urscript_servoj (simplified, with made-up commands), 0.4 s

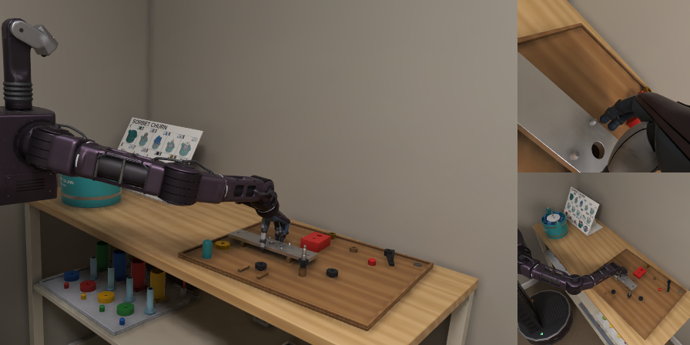R joints 75 55 -85 65 87 -43 -3, 616 -350 38, -1 -1 -100, 98 21 -1, 70, tips 13 -2 104, 20 80 105, 5 80 105, -8 34 56, -18 32 50. Torso joints 624. Base. Camera -330 -1304 547, 66 72 -22, 74 -66 7
servoj([1.3148, 0.9519, -1.4886, 1.1282, 1.5147, -0.7537, -0.0507])
rq_move(35)
set_thumb([0.013, -0.002, 0.104])
set_index([0.020, 0.080, 0.105])
set_middle([0.005, 0.080, 0.105])
set_ring([-0.008, 0.034, 0.056])
set_little([-0.018, 0.032, 0.050])
set_torso([0.624])
set_base([0.000, 0.000, 0.0000])

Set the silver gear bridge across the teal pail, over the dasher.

servoj([1.2953, 0.9446, -1.4729, 1.1169, 1.5089, -0.7475, -0.0578])
rq_move(63)
set_thumb([0.013, 0.003, 0.104])
set_index([0.020, 0.075, 0.105])
set_middle([0.005, 0.075, 0.105])
set_ring([-0.008, 0.034, 0.055])
set_little([-0.017, 0.032, 0.050])
set_torso([0.626])
